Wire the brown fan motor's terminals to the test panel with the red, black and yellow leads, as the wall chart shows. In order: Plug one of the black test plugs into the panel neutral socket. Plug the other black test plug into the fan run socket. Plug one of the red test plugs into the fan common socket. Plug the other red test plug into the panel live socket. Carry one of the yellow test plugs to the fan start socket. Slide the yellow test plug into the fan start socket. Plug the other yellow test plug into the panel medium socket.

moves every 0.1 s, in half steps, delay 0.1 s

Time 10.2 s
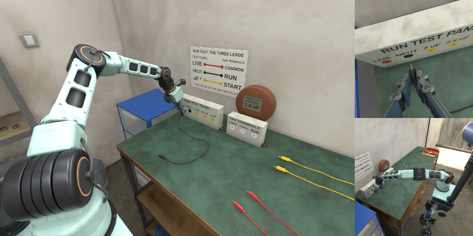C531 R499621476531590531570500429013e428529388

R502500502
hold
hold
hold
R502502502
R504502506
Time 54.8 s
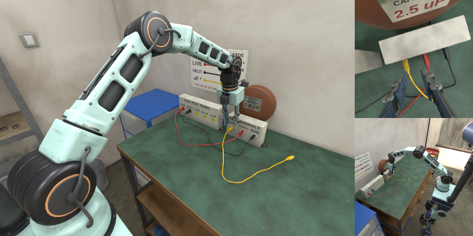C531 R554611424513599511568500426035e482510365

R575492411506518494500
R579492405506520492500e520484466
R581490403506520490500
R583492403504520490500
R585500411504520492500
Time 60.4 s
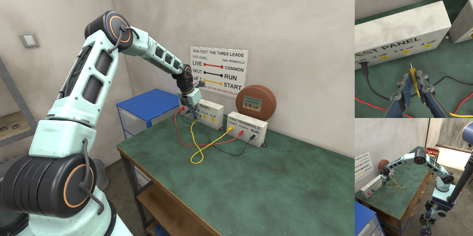C531 R517619455524594523570499429013e455510376

R512510512
R504502506
hold
hold
R502500500
R504498502
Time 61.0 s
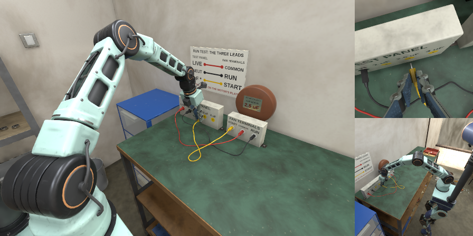C531 R520621458524594524571500429013e458514379

R508498506
R508498508
R508500508
R508500506
R510500508
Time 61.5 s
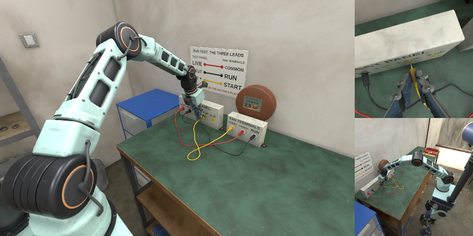C531 R521621459524594524571500429013e459516379

R508500508
R510500508
R512500510
R514502512
R512500512
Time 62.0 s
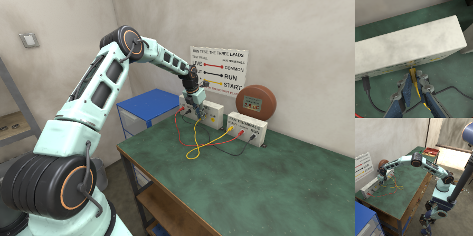C531 R523621461524594524571500429013e461518380

R514500514
R518500516
R520500516
R514500512
hold
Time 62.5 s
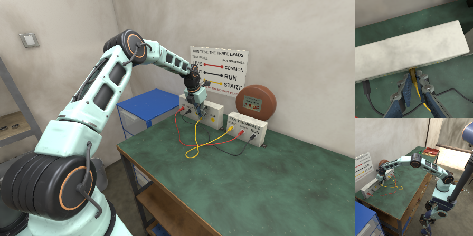C531 R524621462523595523571500429013e463520381

R510500508
R506500504
R504500502
R500500498
hold
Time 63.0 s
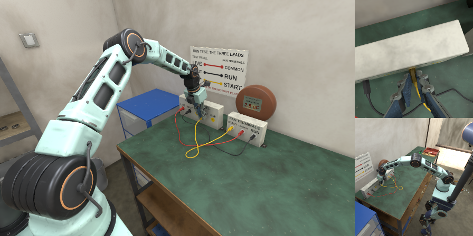C531 R524621462523594523571500429013e462519381

hold
R500500498500500500512
hold
hold
hold
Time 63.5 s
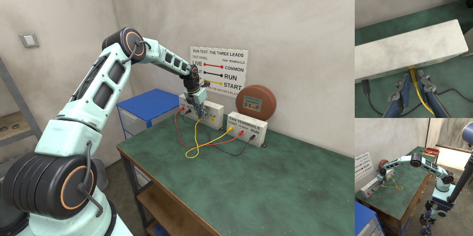C531 R524621462524594524571500429024e462519380

R500498500500500500509
R496490498
R492478492
R478454480
R464430466
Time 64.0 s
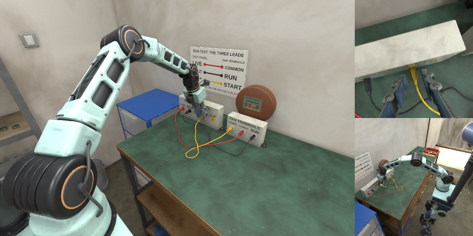C531 R523619461524594524571500429035e461516379

R448418452
R440422442
R440432442
R446442450
R462460464
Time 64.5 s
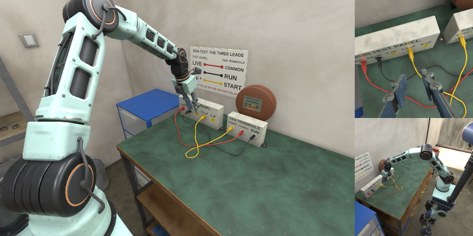C531 R510599448524594525571501430035e449496365

R478478478
R490492490
hold
hold
R500500502
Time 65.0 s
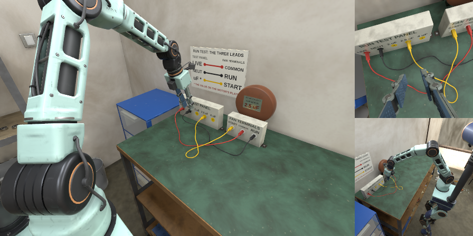C531 R505593443524594524571500430035e445491359

hold
hold
hold
hold
hold
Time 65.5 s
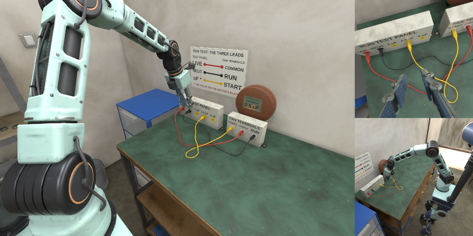C531 R505593443524594524571500429035e445491359

hold
hold
hold
hold
hold
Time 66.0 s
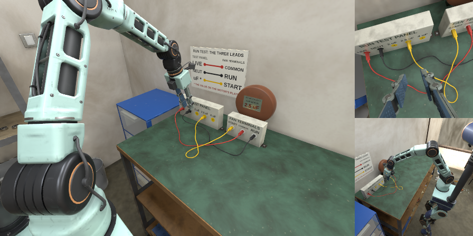C531 R505594443524594524571500429035e445491359

done
